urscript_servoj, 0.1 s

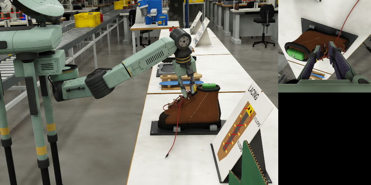R joints 65 103 -67 69 -71 103 97, 770 -229 205, 17 26 -95, -98 -7 -19, 24. Torso joints 617. Base. Camera 463 -1659 647, 7 95 -29, 100 -8 -5
servoj([1.1324, 1.7974, -1.1709, 1.2004, -1.2433, 1.8026, 1.6927])
rq_move(203)
set_torso([0.617])
set_base([0.000, 0.000, 0.0000])

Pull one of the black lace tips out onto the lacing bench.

servoj([1.0369, 1.8319, -1.2608, 1.0062, -1.1775, 1.8924, 1.5826])
set_torso([0.616])
set_base([0.000, 0.000, 0.0001])
